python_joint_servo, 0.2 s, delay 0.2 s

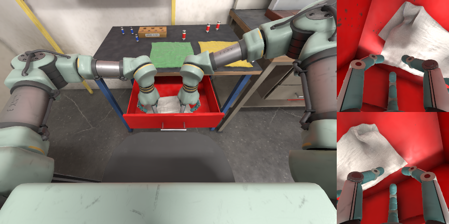R joints 108 20 -124 110 -102 71 33, 447 -100 704, 0 0 -100, -87 -50 0, 46, tips 0 -31 146, 27 16 147, -26 16 146. L joints 89 27 -98 110 -124 98 23, 446 74 704, 0 0 -100, 87 -50 0, 46, tips 0 31 147, 27 -15 147, -27 -16 146. Torso joints 162. Base. Head 0 55. Camera 99 -17 1188, 57 1 -82, 0 -100 -1
right.servo_j([1.888, 0.357, -2.159, 1.919, -1.774, 1.234, 0.574])
right.gripper.move(0.046)
right.move_thumb(0.000, -0.031, 0.146)
right.move_index(0.027, 0.016, 0.147)
right.move_middle(-0.026, 0.016, 0.146)
left.servo_j([1.557, 0.472, -1.709, 1.920, -2.159, 1.715, 0.409])
left.gripper.move(0.046)
left.move_thumb(0.000, 0.031, 0.147)
left.move_index(0.027, -0.015, 0.147)
left.move_middle(-0.027, -0.016, 0.146)
torso.move(0.162)
base.move(0.000, 0.000, 0.000)
head.move(-0.002, 0.961)

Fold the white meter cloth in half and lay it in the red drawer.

right.servo_j([1.881, 0.355, -2.162, 1.898, -1.767, 1.230, 0.528])
right.gripper.move(0.048)
right.move_middle(-0.028, 0.018, 0.147)
left.servo_j([1.548, 0.474, -1.707, 1.924, -2.168, 1.711, 0.432])
left.gripper.move(0.047)
left.move_thumb(0.000, 0.032, 0.146)
left.move_index(0.027, -0.016, 0.147)
left.move_middle(-0.028, -0.017, 0.147)
